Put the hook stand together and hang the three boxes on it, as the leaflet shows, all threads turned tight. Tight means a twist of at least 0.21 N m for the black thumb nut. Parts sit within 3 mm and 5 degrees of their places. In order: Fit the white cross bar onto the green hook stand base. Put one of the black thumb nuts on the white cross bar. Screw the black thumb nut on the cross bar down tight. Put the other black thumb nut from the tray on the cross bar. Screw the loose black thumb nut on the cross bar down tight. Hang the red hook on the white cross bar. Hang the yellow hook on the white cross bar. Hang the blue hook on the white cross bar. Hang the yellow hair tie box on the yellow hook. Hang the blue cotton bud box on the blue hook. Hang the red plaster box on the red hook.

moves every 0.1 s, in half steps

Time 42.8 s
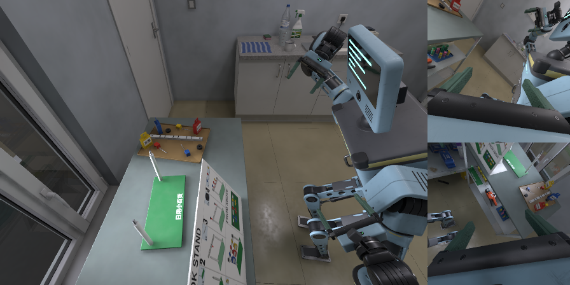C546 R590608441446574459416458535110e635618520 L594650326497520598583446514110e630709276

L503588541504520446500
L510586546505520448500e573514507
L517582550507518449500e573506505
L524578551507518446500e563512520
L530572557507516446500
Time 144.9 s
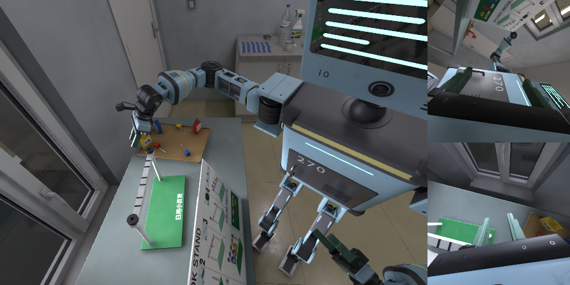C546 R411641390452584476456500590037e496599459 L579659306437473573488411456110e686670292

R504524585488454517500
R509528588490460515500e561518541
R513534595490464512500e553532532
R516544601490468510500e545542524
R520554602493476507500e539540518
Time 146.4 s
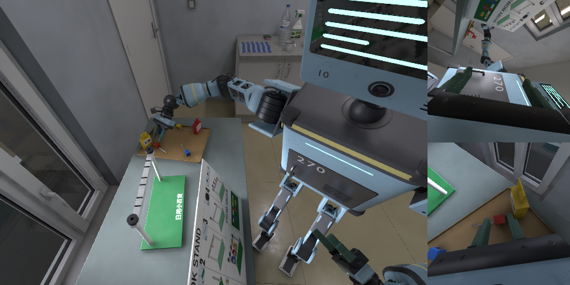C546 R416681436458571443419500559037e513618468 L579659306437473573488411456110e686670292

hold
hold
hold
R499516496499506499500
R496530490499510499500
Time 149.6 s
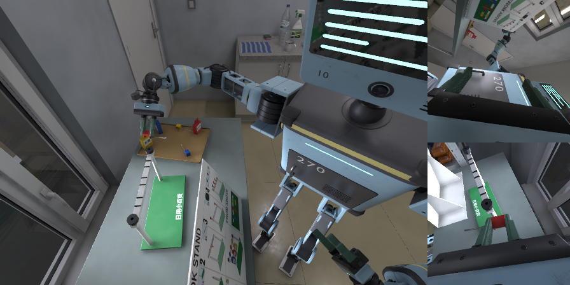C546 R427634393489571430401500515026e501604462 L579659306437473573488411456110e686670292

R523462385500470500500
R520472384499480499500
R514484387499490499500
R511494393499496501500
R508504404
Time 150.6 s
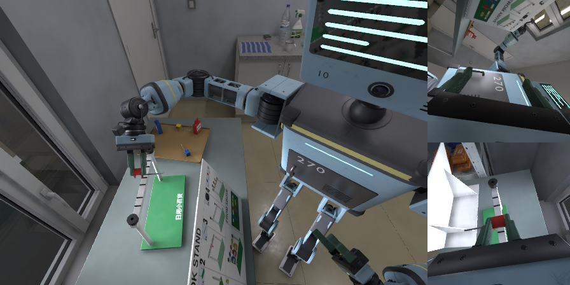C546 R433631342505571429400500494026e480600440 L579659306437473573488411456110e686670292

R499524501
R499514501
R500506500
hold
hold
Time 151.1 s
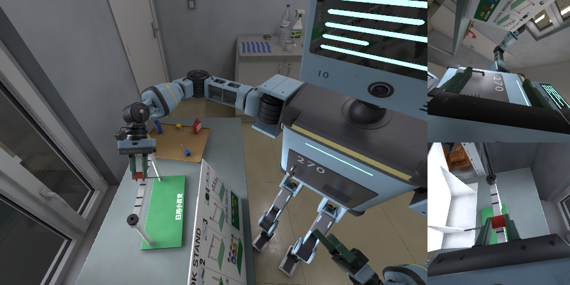C546 R433635342504570429400500494026e480601441 L579659306437473573488411456110e686670292

hold
R501506501
R504510502499500499500
R506510500
R506508500
R503508500
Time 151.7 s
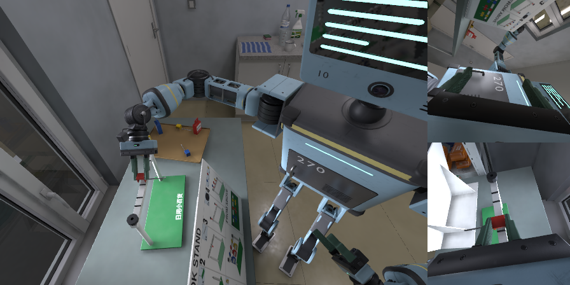C546 R434637342505570429400500494026e480601442 L579659306437473573488411456110e686670292

R500508500
R500510500
R500512500
R500514500
R500516500
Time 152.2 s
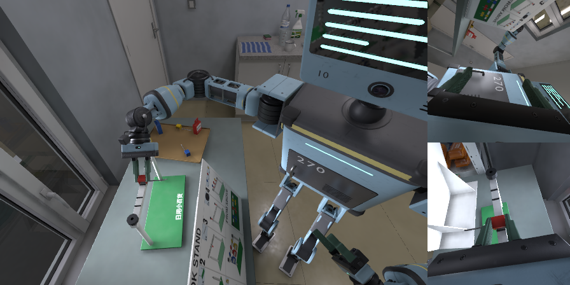C546 R434640342505570429400501494026e480601442 L579659306437473573488411456110e686670292

R500516500
R500514500
R500510500
R500506500
hold
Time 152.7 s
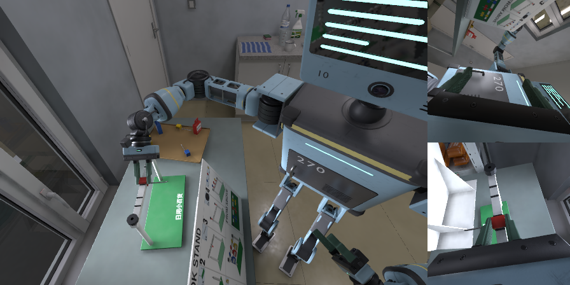C546 R434643342505570429400500494026e480602442 L579659306437473573488411456110e686670292

hold
R500502500501500499510
R499500501500500500509
R499498501500500500500
hold
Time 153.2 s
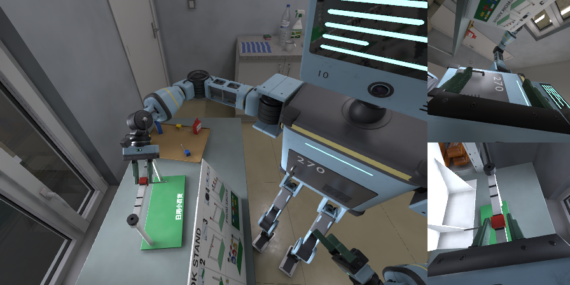C546 R434643342505570429400501494035e480602442 L579659306437473573488411456110e686670292

hold
hold
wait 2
R500478508
R501456524
R503452552
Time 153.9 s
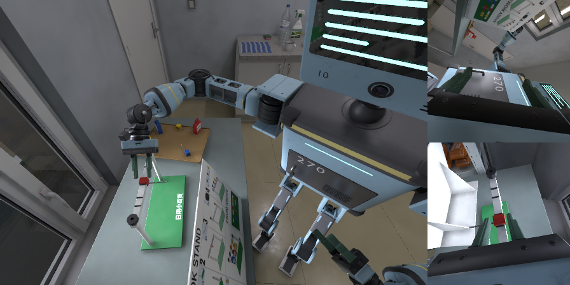C546 R434637346505570429400501494035e481601443 L579659306437473573488411456110e686670292

R505458581
R507470606
R509482616500502500500
R510492620503504500500e562506559
R510498620503506500500
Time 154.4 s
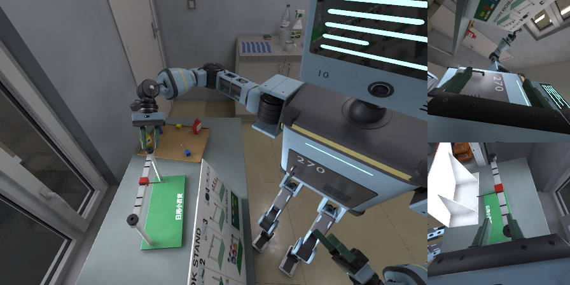C546 R437631376503571429400500496035e495601458 L579659306437473573488411456110e686670292

R510506620501508499500
R508512622503510500500
R507516623504512499500e564506538
R507520620504516499503e561508533
R506526619506516500500e556506527
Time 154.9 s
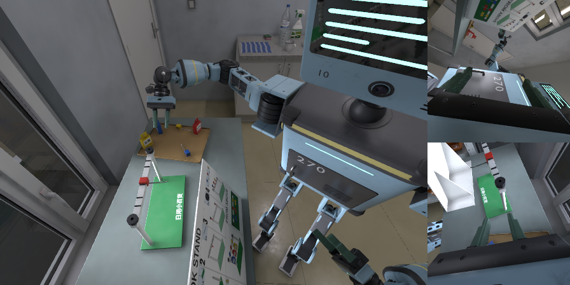C546 R439635410494572431400501509038e513602470 L579659306437473573488411456110e686670292

R506530619506518500500e552504522
R504532618504518499500e548504518
R506536616504516499500e541506514
R506542616504516499500e531508509
R504546612504514499500e520508506
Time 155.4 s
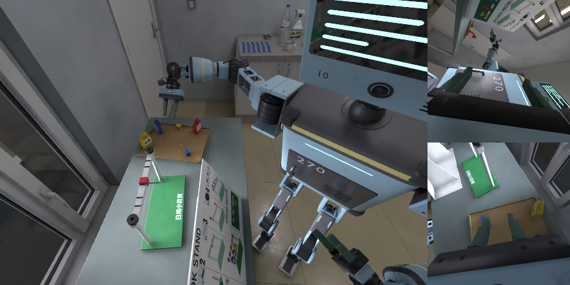C546 R440644439485575435403501523038e526604475 L579659306437473573488411456110e686671292

R506550610504512499500e508514503
R503554608503508500500
R503562602503506500500
R503566596503506500500
R502568581
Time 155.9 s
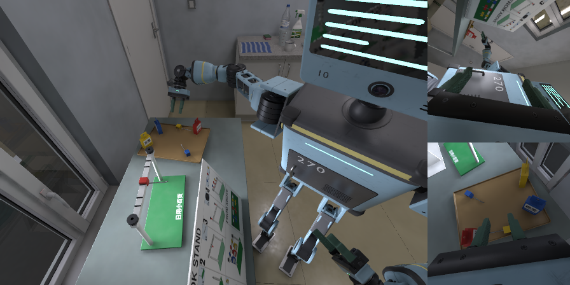C546 R441660468480576438405500531038e524609474 L579659306437473573488411456110e686670292

R500568564
R496568534
R494564508
R494554494
R496540490
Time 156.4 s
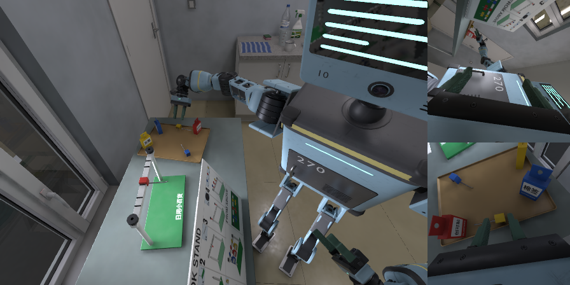C546 R441678476480577439405500531038e515617469 L579659306437473573488411456110e686670292

R497526491
R497516494
R500508497
R500502500
hold
R500500500499500499500
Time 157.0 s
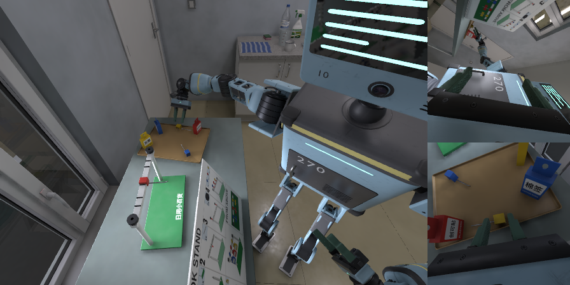C546 R440681475480577439405500531038e514619468 L579659306437473573488411456110e686670292

hold
hold
R500516494
R497530489501500501500
R496532487
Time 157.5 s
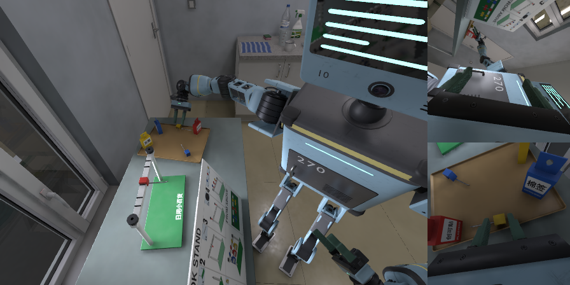C546 R440684474481577439405500531038e514620468 L579659306437473573488411456110e686670292

R497528491
R497520494
R499512496
hold
hold
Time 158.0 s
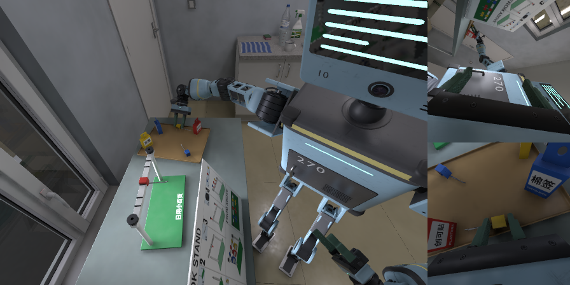C546 R440689472480577439405500531038e513623467 L579659306437473573488411456110e686670292

hold
R500500500500500500462
hold
hold
hold
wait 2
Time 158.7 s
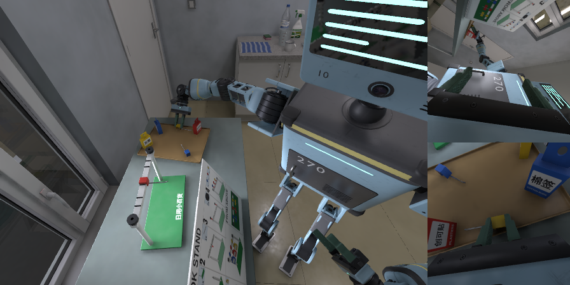C546 R440689472480577439405500531026e513623467 L579659306437473573488411456110e686670292

R500478500e507496507
R499454496
R491440476
R481434449500498500500
R475428427500496500500
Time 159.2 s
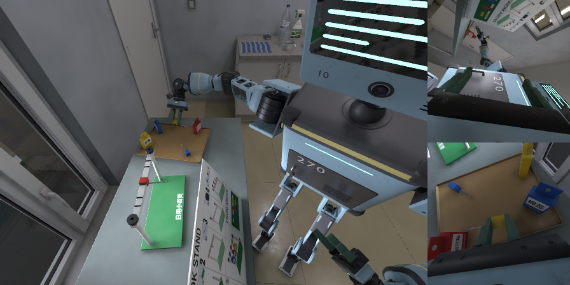C546 R437676464481577439405500530026e517617470 L579659306437473573488411456110e686670292

R475424416499494501500
R477424409499492501500e501474504
R480428406500492500500e494480500
R481430402500490500500
R484434402500488500500
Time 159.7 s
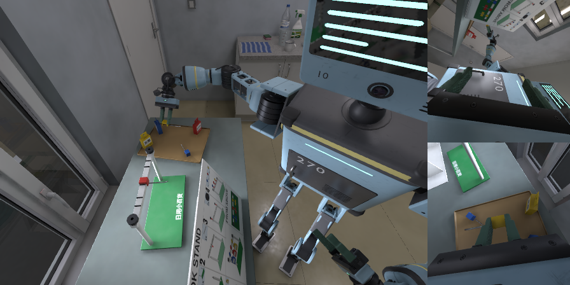C546 R431656439485577438403499522026e517609471 L579659306437473573488411456110e686671292

R487436399499486499500
R490440396499484499500
R491444395499484501500e462494481
R494446392499484501500
R497448392500486500500
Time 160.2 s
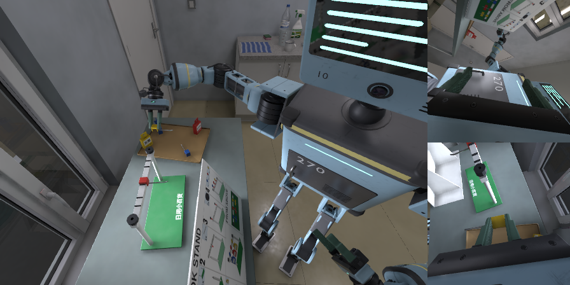C546 R429639409495577436400500508026e507605466 L579659306437473573488411456110e686671292

R500454390500486500500
R501460388500488500500
R504464388500488500500
R507470394500492500500
R509478400499494501500
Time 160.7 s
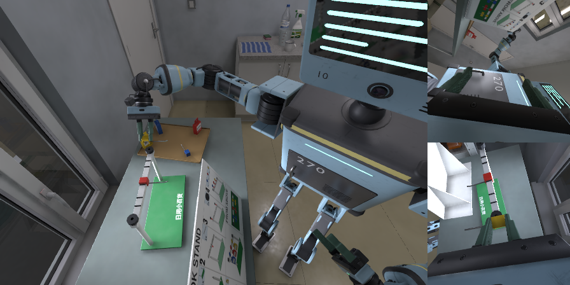C546 R430630380501577437400500498026e494602457 L579659306437473573488411456110e686671292

R512486411499496501500
R512496422500496500500
R510508438
R508518454
R505526476
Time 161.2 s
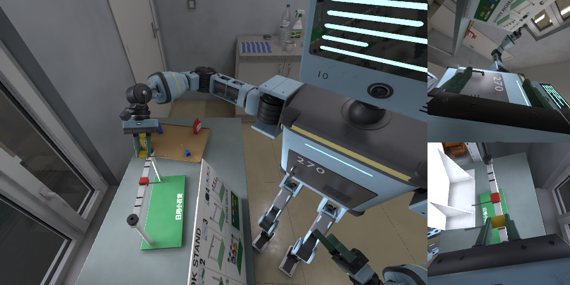C546 R433631362503577437400500495026e487601450 L579659306437473573488411456110e686671292

R502530493
R500524500
R500514503
hold
R500502500
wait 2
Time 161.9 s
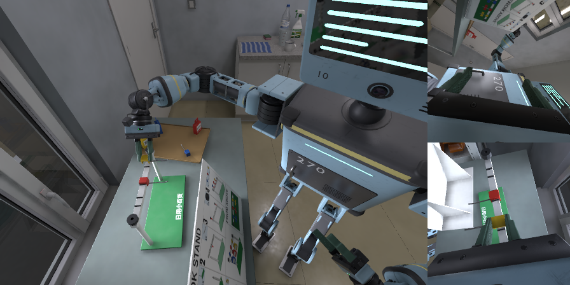C546 R433636362503577437400500495026e487601450 L579659306437473573488411456110e686671292

R500504500496498498500
R501508499493496498500
R501508499
R500506500497500500500
R500506500
